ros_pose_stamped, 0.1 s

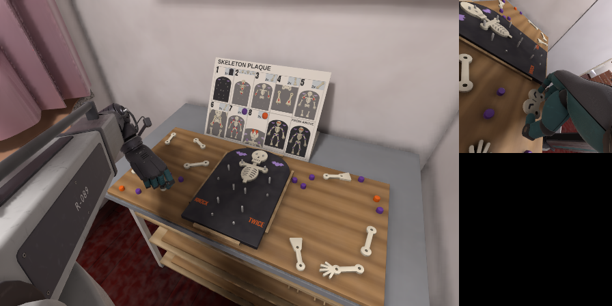R 375 384 821, 0 -1 -100, 13 -99 1, 26, tips 16 15 107, 16 80 108, 7 33 77, -8 30 70, -17 31 62. Base. Camera 194 -149 1382, 49 57 -66, 72 -69 -6
pose: {position: {x: 0.3754, y: 0.3844, z: 0.8214}, orientation: {x: 0.998, y: 0.064, z: -0.001, w: 0.003}}
gripper: {position: 0.0262}
thumb: {thumb_x: 0.0158, thumb_y: 0.0154, thumb_z: 0.1074}
index: {index_x: 0.0162, index_y: 0.0802, index_z: 0.1075}
middle: {middle_x: 0.0066, middle_y: 0.0330, middle_z: 0.0768}
ring: {ring_x: -0.0081, ring_y: 0.0296, ring_z: 0.0700}
little: {little_x: -0.0171, little_y: 0.0312, little_z: 0.0621}
base: {forward: 0.0000, left: 0.0000, turn_left: 0.000}

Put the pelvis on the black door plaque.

pose: {position: {x: 0.4119, y: 0.3478, z: 0.8252}, orientation: {x: 0.996, y: 0.085, z: 0.000, w: 0.004}}
gripper: {position: 0.0115}
thumb: {thumb_x: 0.0157, thumb_y: 0.0180, thumb_z: 0.1068}
index: {index_x: 0.0166, index_y: 0.0771, index_z: 0.1069}
middle: {middle_x: 0.0065, middle_y: 0.0330, middle_z: 0.0766}
ring: {ring_x: -0.0084, ring_y: 0.0295, ring_z: 0.0691}
little: {little_x: -0.0163, little_y: 0.0315, little_z: 0.0629}
